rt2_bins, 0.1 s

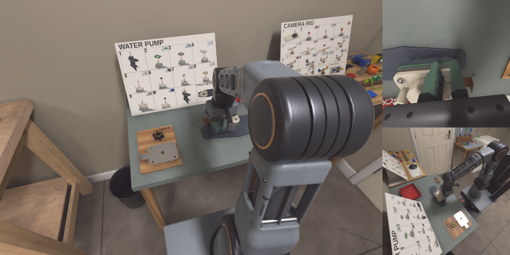R 430 -62 97, 0 0 -100, -10 100 0, 15. Base. Head -14 49. Camera 16 147 590, 64 -16 -75, -25 -97 0

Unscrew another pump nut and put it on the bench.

0 129 131 128 128 128 85 214 128 128 128 128 128
